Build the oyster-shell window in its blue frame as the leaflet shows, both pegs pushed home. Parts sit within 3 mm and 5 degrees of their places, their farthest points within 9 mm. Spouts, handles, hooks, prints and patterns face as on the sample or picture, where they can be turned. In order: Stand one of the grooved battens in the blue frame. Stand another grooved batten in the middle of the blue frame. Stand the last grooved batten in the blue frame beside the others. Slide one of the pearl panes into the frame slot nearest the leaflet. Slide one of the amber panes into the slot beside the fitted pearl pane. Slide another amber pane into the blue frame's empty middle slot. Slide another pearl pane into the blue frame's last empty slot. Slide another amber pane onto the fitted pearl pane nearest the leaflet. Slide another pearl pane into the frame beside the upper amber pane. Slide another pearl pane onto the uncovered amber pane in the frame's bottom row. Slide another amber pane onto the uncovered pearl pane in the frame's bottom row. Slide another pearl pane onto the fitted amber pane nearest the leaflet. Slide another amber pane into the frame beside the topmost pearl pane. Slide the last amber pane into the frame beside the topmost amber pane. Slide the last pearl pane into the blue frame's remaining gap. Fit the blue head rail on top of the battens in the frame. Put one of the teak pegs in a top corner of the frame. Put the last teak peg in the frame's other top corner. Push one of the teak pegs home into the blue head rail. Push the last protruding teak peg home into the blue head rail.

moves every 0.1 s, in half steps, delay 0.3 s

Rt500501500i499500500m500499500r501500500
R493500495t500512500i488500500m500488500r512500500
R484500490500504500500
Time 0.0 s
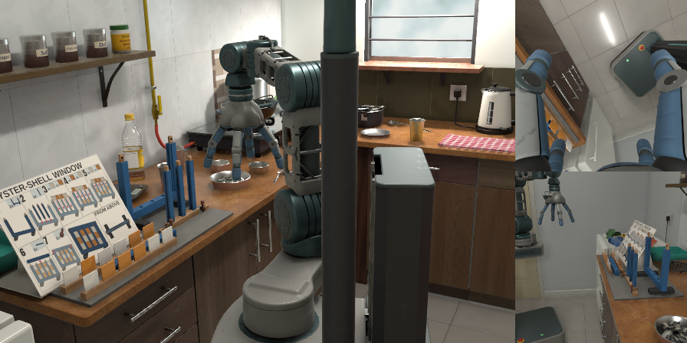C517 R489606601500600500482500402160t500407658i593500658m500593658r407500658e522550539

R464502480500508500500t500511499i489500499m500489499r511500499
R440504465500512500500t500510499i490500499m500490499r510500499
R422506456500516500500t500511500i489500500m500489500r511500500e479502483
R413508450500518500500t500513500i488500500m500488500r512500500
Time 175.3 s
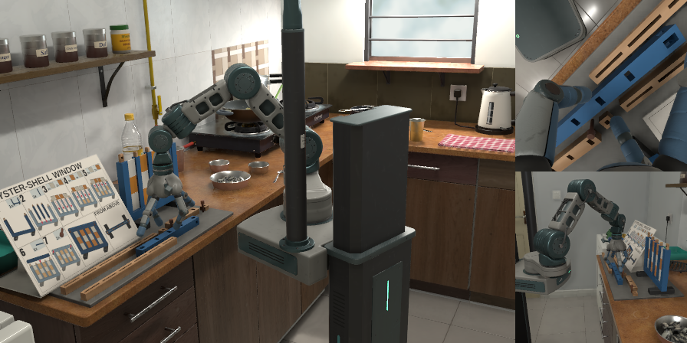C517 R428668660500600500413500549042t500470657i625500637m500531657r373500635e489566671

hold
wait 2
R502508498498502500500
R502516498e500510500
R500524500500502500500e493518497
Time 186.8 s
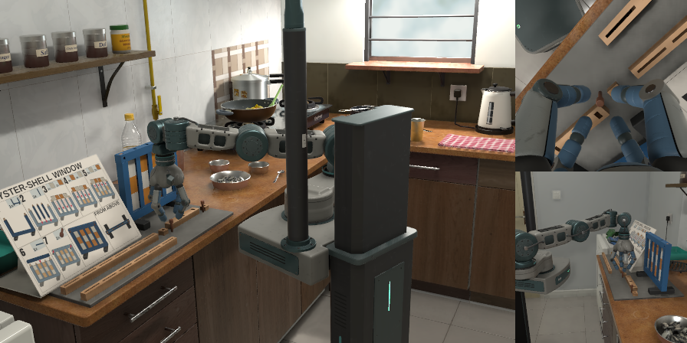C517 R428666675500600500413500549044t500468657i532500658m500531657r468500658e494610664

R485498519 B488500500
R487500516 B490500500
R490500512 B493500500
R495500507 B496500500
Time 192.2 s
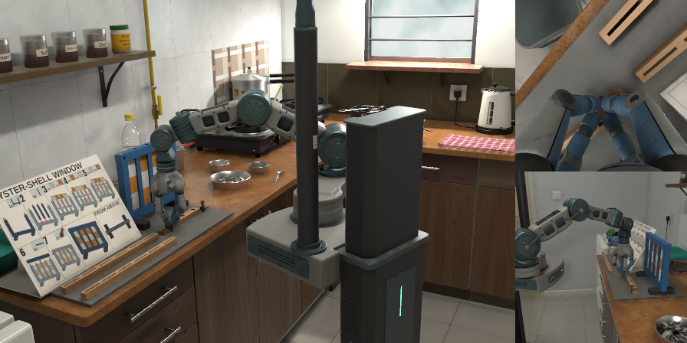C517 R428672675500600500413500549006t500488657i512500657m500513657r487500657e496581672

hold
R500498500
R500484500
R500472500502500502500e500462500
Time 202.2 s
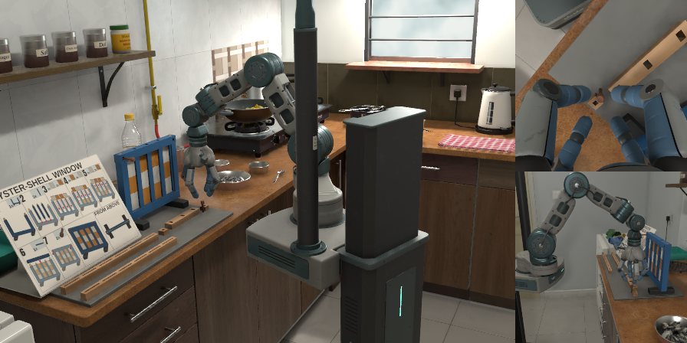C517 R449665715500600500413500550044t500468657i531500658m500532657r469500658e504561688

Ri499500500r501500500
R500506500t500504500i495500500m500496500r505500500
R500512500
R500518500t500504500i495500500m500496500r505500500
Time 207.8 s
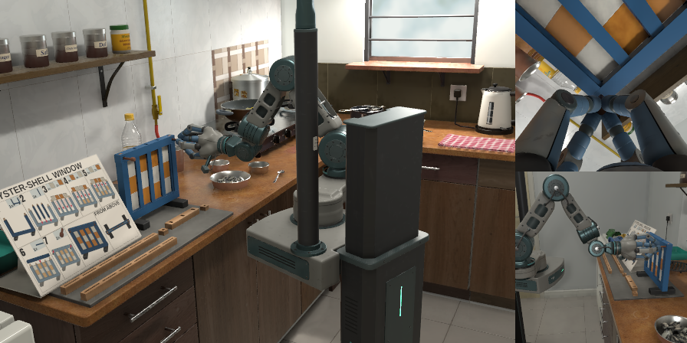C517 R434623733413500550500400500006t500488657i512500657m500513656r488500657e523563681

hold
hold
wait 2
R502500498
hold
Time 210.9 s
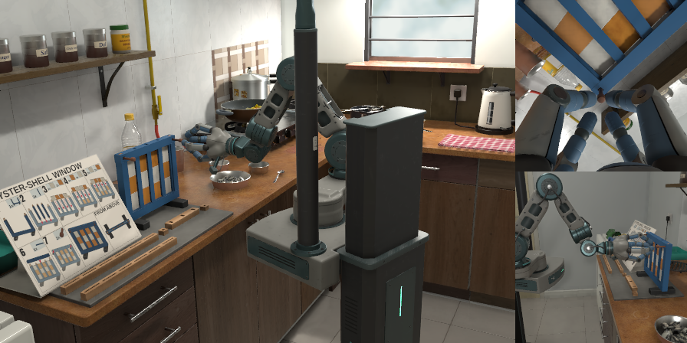C517 R441623729413500550500400500033t500474660i527500660m500525660r473500660e528562677

Rt500469493
Rm500515495
Rt500494498r492500493
Ri503500497
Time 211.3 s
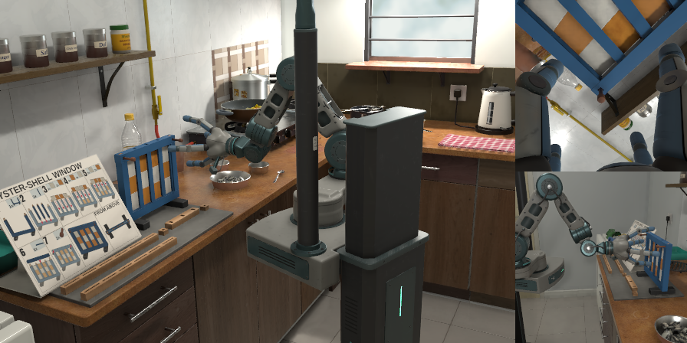C517 R441623729413500550500400500156t500413659i616500645m500588659r384500645e528562677

hold
Re493500497
Rt500501500m500499500e488498498
R498496502500500498500t500512500m500488500
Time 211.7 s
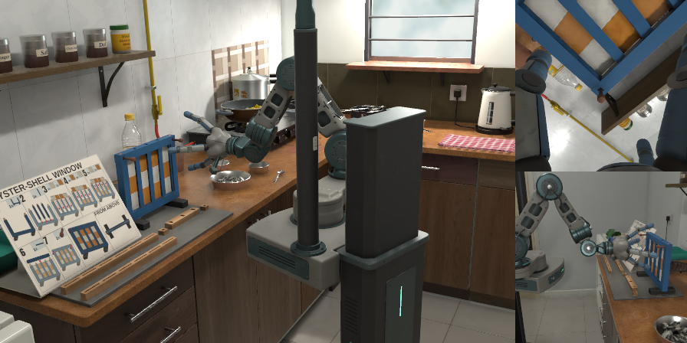C517 R441623729413500550500400500160t500407657i623500639m500593658r376500638e528562677

R500490502497500494500t500512500
R501482504494502489500t500511500m500489500
R500472502489502482500t500511500m500490500
R500466500486500474500t500511500m500489500
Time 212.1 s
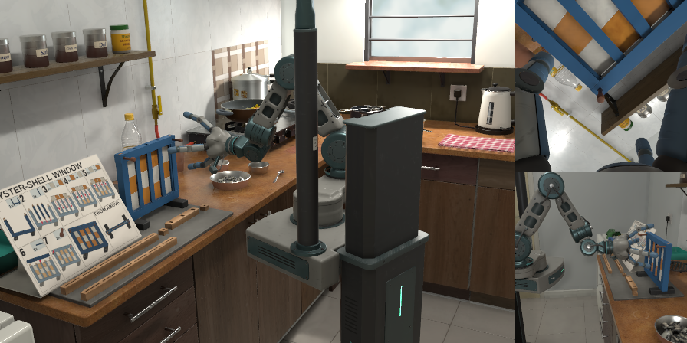C517 R441623729413502550498400501149t500416658i624500639m500584658r376500638e527559678

R498464498483498470500t500511500m500489500
R494466499483496468500t500511500m500490500
R492474501482496466500t500511500m500489500
R490482504482496466500t500511500m500489500
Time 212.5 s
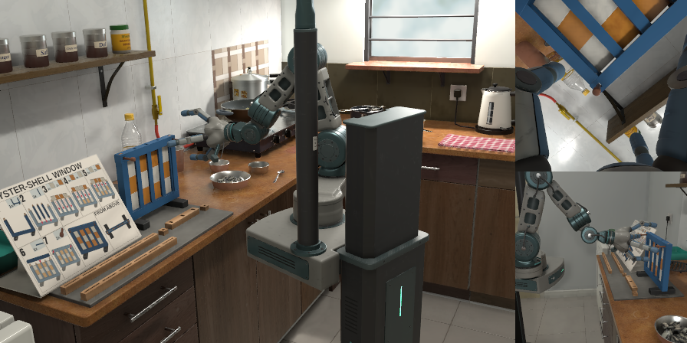C517 R441617729416521549482402511124t500429658i624500639m500572658r376500638e541551674

R487486506482496466500t500511500m500489500
R485490507482496466500t500512500m500489500
R485494509484498466500t500506500m500489500
R485498509484498466500t500505500m500495500
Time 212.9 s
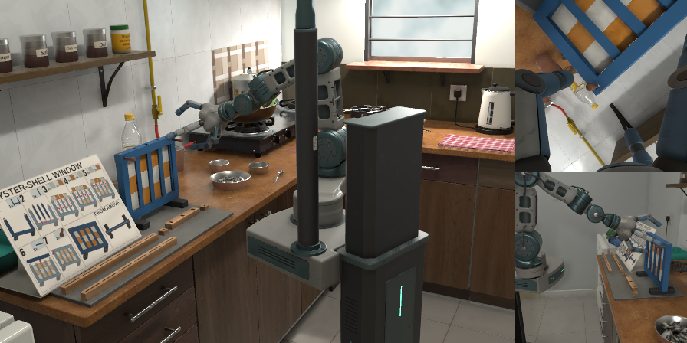C517 R439613730422546543459411521098t500443658i624500638m500560658r376500638e546550672

R483500509484496466500t500503500m500494500
R483500509484496466500t500504499m500496499
R481500509484496466500t500508498i498500502m500488497r504500504
R481500509485498468500t500501500i500500499m500498500r499500500
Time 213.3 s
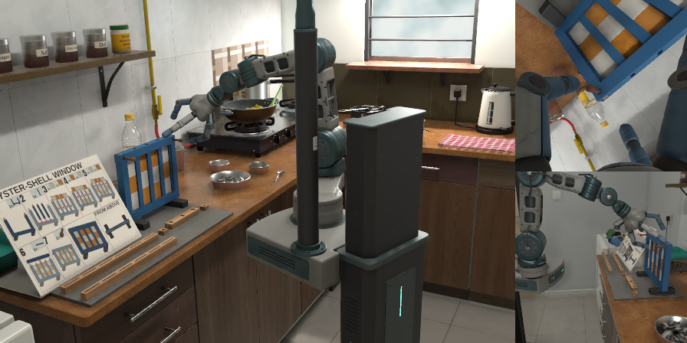C517 R436612731436569534438427529081t500451658i624500638m500551658r376500638e539550675

R481500509485498468500
R483500509484496466500t500496501m500504501r498500498
R481500509484496466500t500498500
R481502509484496466500
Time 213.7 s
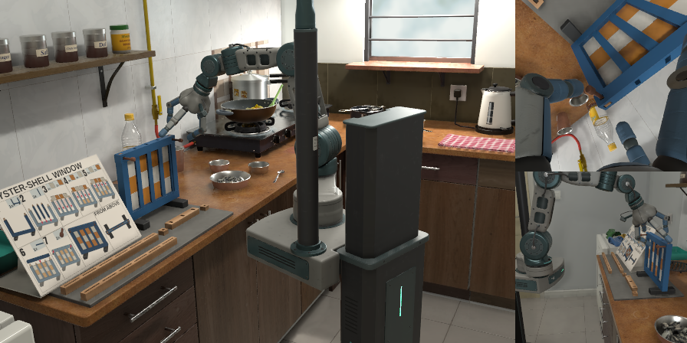C517 R433612733453585524422448535072t500454657i623500639m500545657r377500639e525552681

R481500507485496468500
R483500507488498474500
R487502506490498479500
R493502505493498485500
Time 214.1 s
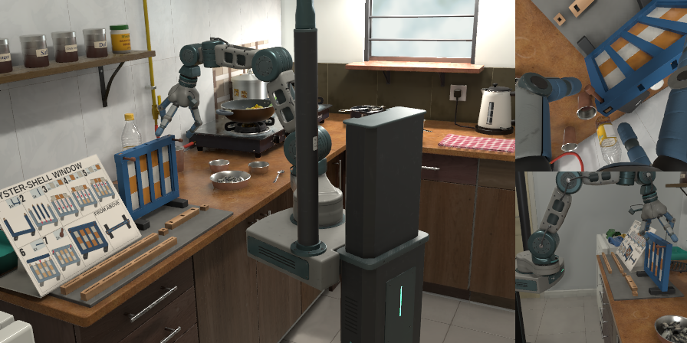C517 R429612734475596512411473537076t500452657i624500638m500548658r376500638e506558689

R493502509496500487500e445502499
R493502505496500487500e437490476
R491502506498498486500e444502479
R493500505496498488500e460524503
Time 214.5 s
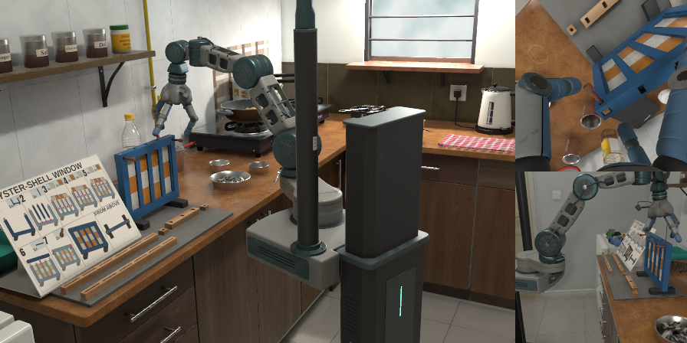C517 R428613736488599506408486537076t500452657i624500638m500548658r376500638e494562693

R496500503492500491500e466532516
R494504499492500491500
R492520499497498492500
R498532500e493496497
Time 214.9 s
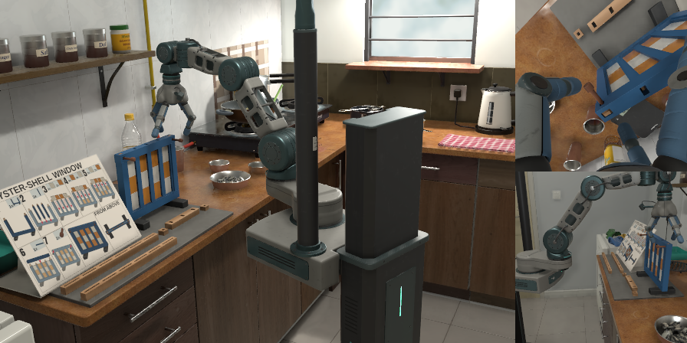C517 R427614736496600502407496536076t500452657i624500638m500548658r376500638e484565691

R503532504500500498500
R500528500
R500520500
hold
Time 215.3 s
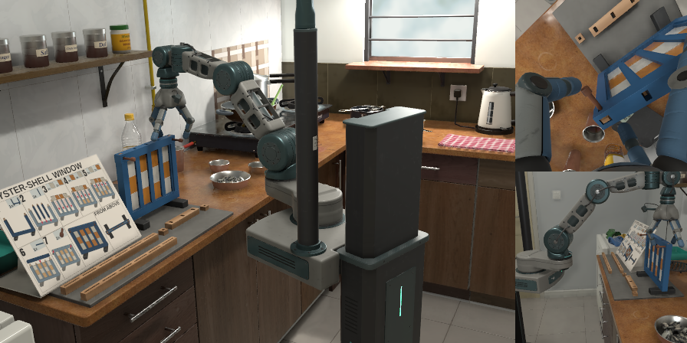C517 R426619736500600500407500536076t500452657i624500638m500548658r376500638e482566692

R502500500
hold
Rt500502500m500498500
Rt500505500m500495500
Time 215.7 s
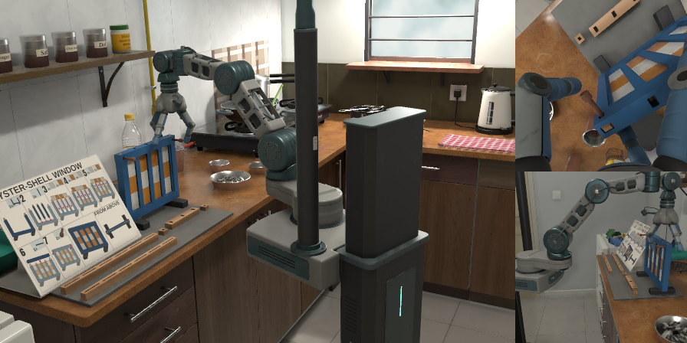C517 R426622736500600500407500536076t500452657i624500638m500548658r376500638e483566692

R498500500
Rt500505500m500495500
Rt500505500m500495500e507504507
Rt500501500m500498500e507504507
R500502502t500506498i499500501m500489497r503500503
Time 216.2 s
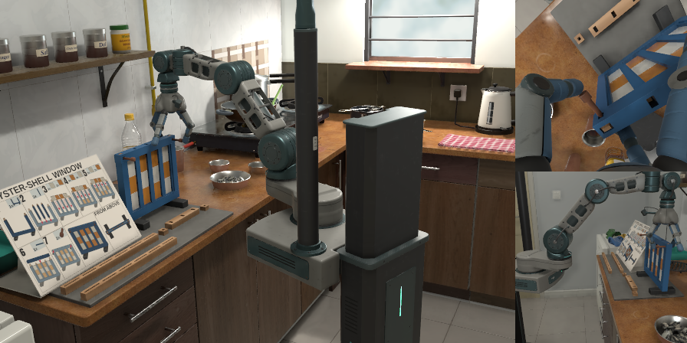C517 R426622736500600500407500536068t500457657i624500638m500544658r376500638e482566693

R499502504500498500500t500515495i496500504m500476492r507500506
R494504503t500523491i493500506m500465485
R492502503500498500500t500523491i493500506r507500506
R494502503500496502500t500523492i493500506m500467486r507500505e489496494
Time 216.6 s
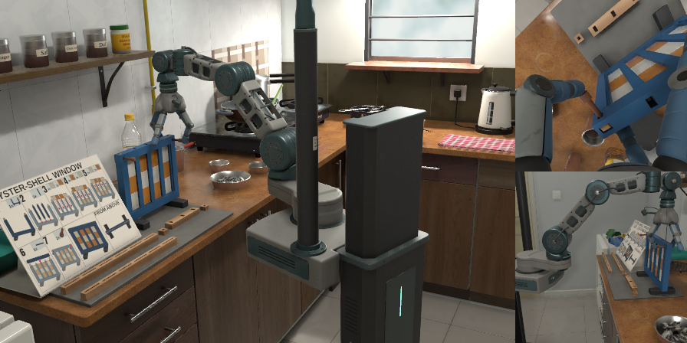C517 R426622737500600500407500536064t500458657i623500639m500541657r377500639e483567694

R494500503500494502500i493500505r507500505e491496493
R494500503i493500505m500471487r507500505e491504497
R495500505500494500500t500517494i494500504r507500505
R492500503500494500500t500519493i493500504m500472487r507500505
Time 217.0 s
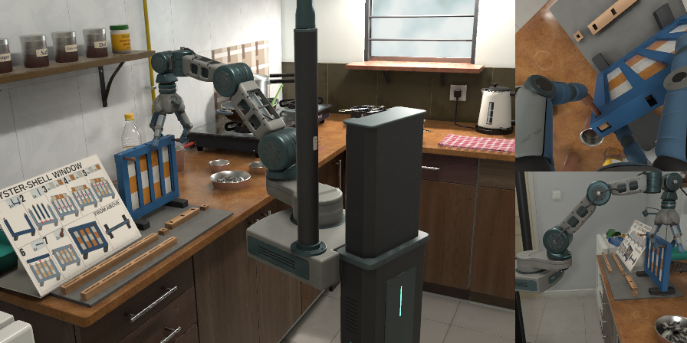C517 R424622737500600500406500534051t500464655i616500646m500535656r386500646e481567693

R493500505500494500500i494500504r506500504
R493500505500494500500t500519493i494500503m500475488r502500501
R494500503500494500500i495500503r499500499
Rm500477489r499500499
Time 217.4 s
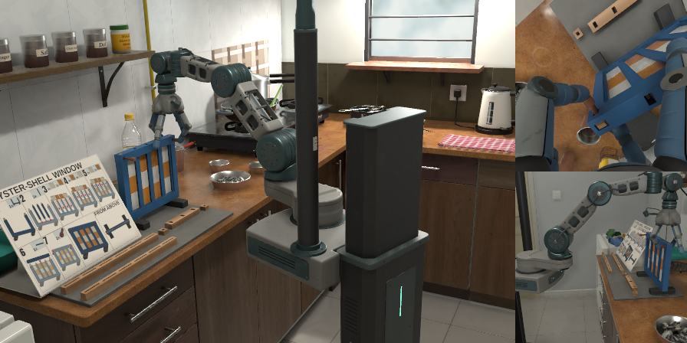C517 R423623738500600500405500531043t500467655i607500651m500530655r394500652e479568693

Ri496500502r502500501
Ri498500501r504500502
Rr504500502
Ri498500501r503500502
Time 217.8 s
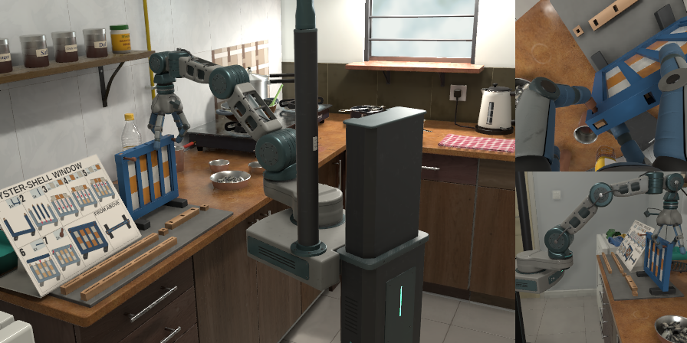C517 R423623738500600500404500528040t500469655i602500654m500528654r394500652e478569694

Rt500518493m500475488r503500501
hold
Rm500474488r501500500
Rm500474487r503500501
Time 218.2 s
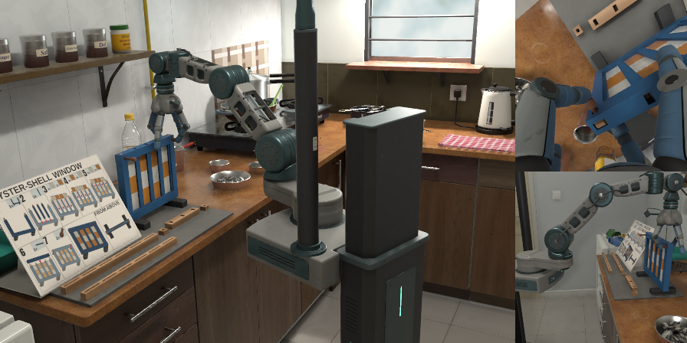C517 R422623738500600501404500528040t500469655i599500655m500529655r400500655e478569694

hold
hold
hold
hold
hold
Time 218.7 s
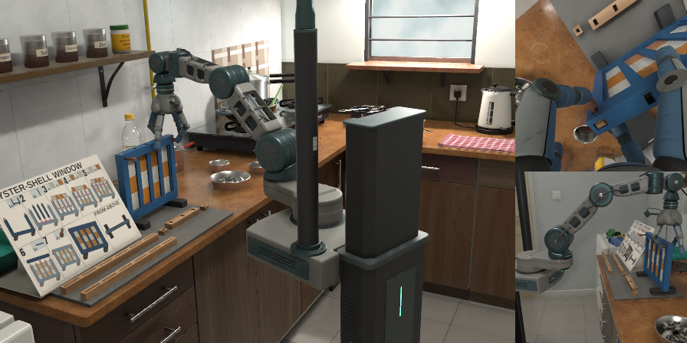C517 R422623738500600501404499528040t500470655i599500656m500529655r402500655e478569694

Rm500473487
hold
hold
hold
hold
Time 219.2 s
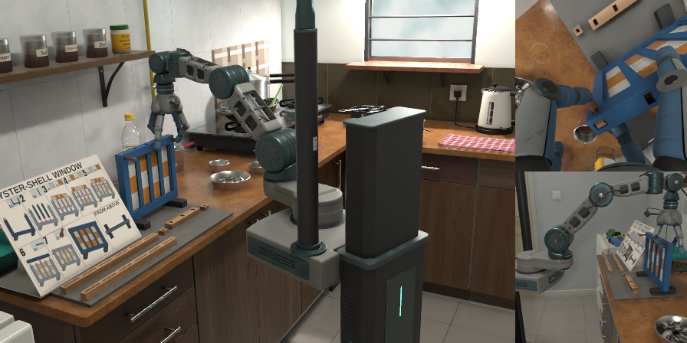C517 R422623738500600501404500528039t500470655i599500656m500529655r403500656e478569694

hold
hold
hold
hold
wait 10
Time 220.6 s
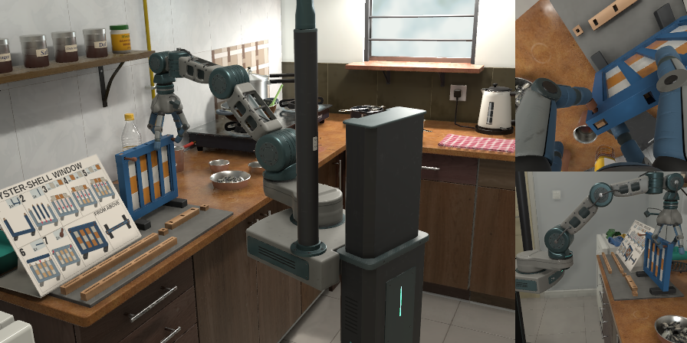C517 R422623738500600501404500528039t500470655i599500656m500528655r403500656e478569694

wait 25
Rt500516494
hold
hold
Rt500516493
hold
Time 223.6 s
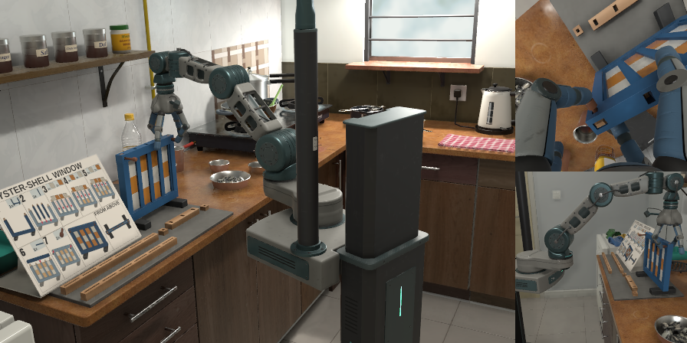C517 R422623738500600501404500528039t500470655i599500656m500528655r403500656e478569694

hold
R500500500500498500500
R500500502500496500500
R500500502500494500500
R500500502500494500500t500518493m500473487
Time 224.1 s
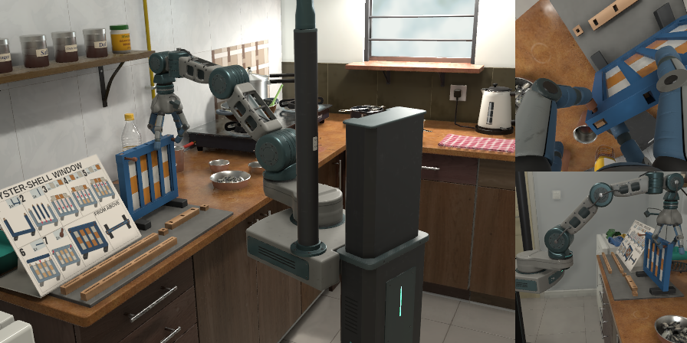C517 R422623738500600501404500528038t500470655i599500656m500528655r403500656e478569694

hold
Rm500473486
hold
hold
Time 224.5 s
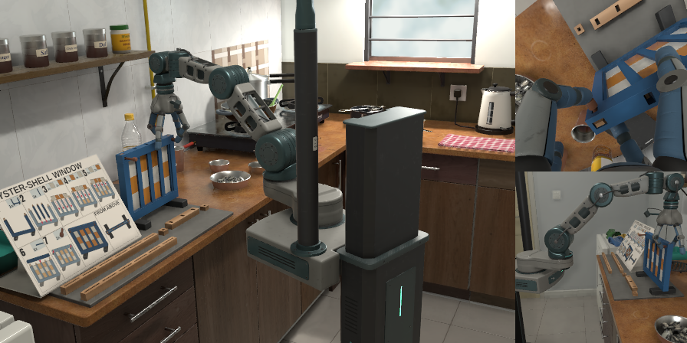C517 R422623738500600501403499524036t500472655i599500656m500527655r403500656e478569694

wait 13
Rt500516493
hold
hold
hold
hold
hold
hold
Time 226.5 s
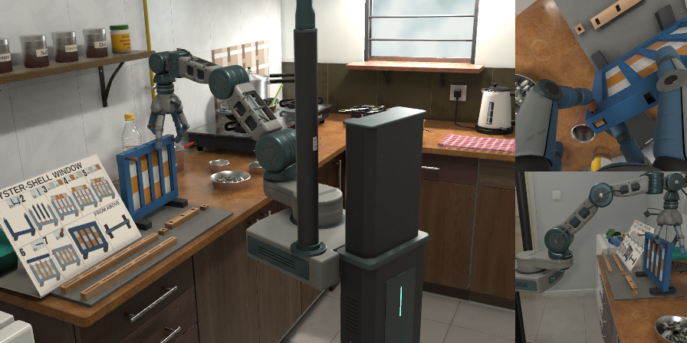C517 R422623739500600501403499524035t500472655i599500656m500527655r403500656e478569694

hold
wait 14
Rt500517493m500473486
hold
hold
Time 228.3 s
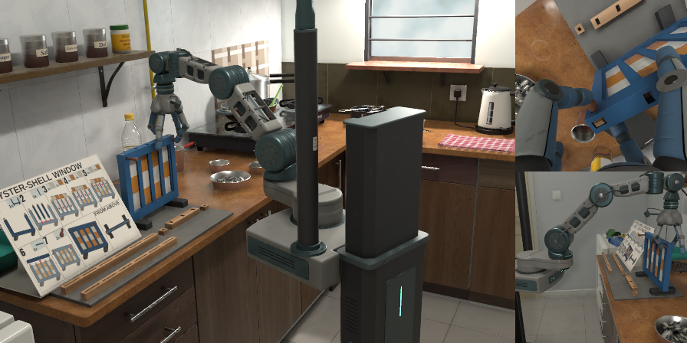C517 R422623739500600501403500524034t500473655i599500656m500526655r403500656e478569694

Rt500517492
hold
hold
hold
hold
hold
hold
hold
hold
hold
hold
hold
Rt500517492
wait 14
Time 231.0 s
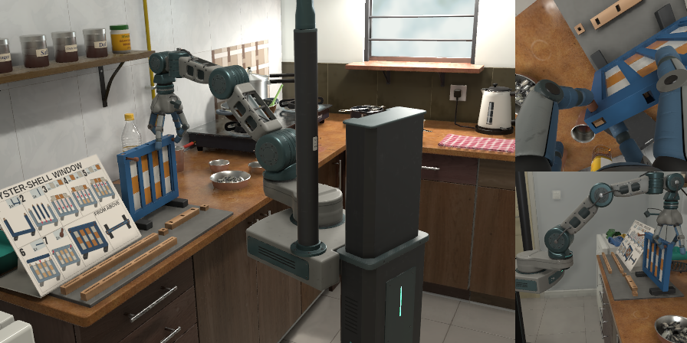C517 R422623739500600501403499524033t500473655i599500656m500525655r403500656e478569694

hold
Rt500517492
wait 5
R500500502500496500500
R500500502500494500500
R500500502500494500500
R500500502500494500500
hold
hold
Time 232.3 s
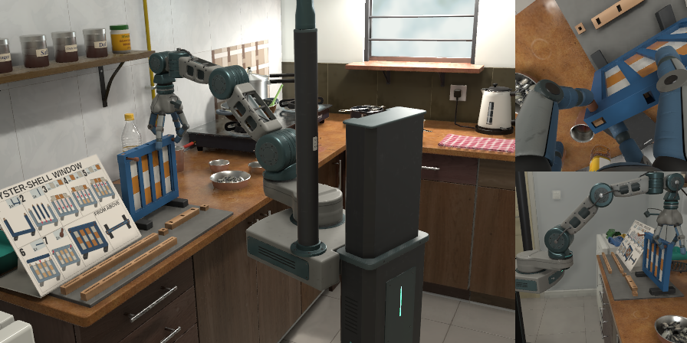C517 R422623739500600501402499522033t500473655i599500656m500525655r403500656e478569694

hold
hold
hold
hold
hold
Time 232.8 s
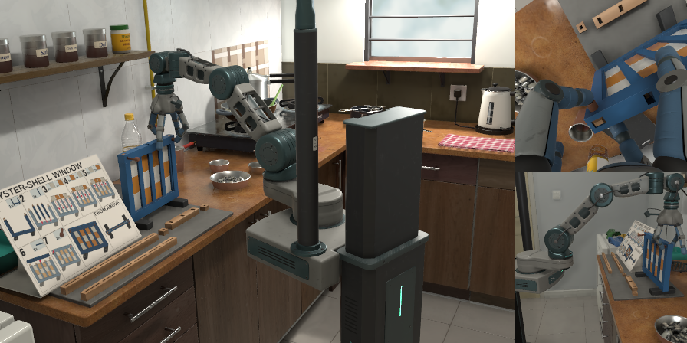C517 R422623739500600501402499520033t500473655i599500656m500525655r403500656e478569694

hold
hold
Rm500475487
hold
Rt500517492
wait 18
